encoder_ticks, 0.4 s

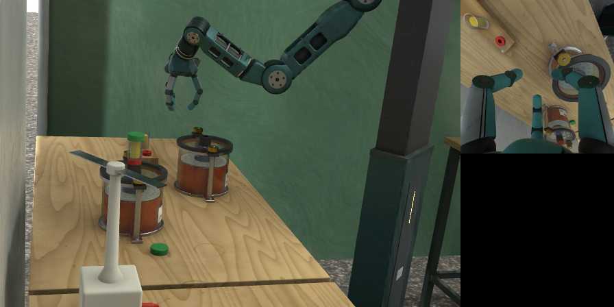R joints -38 34 89 -34 -98 -132, 504 261 226, 1 0 -100, -93 37 -1, 57, tips 0 -37 152, 32 18 152, -32 18 152. Torso joints 833. Base. Camera -698 1802 660, 52 -81 -28, -82 -56 9
1611,2433,3059,1659,935,541,57,0,-37,152,32,18,152,-32,18,152,833,0,0,2048

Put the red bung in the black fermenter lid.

1609,2432,3065,1657,929,538,57,0,-38,152,32,18,153,-32,19,152,833,98,-7,1955
